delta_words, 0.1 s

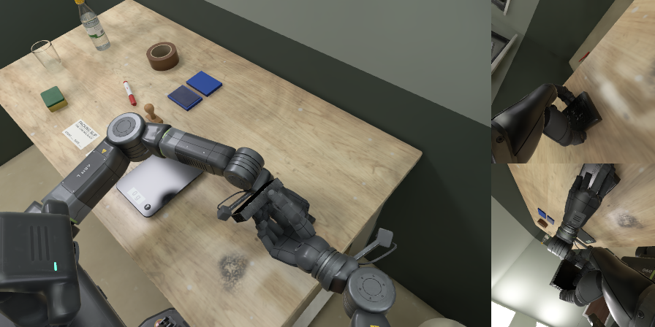R -20 532 298, -60 -54 59, -39 84 38, 37, tips 18 13 126, 22 88 125, 5 43 114, -11 45 115, -20 38 94. L 32 781 364, 17 97 18, -72 0 69, 63, tips 15 -7 124, 24 -86 125, 6 -86 125, -10 -40 63, -21 -40 57. Camera 799, -9 81 58, 99 11 0

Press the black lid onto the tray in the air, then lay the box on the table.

R right 0 close 15t500505499i500496500m500500500r500500501l500501500 L left 2 up 24 away 3 tipaway 0 close 15t501483499i500510500m500509499r500500498l501500499
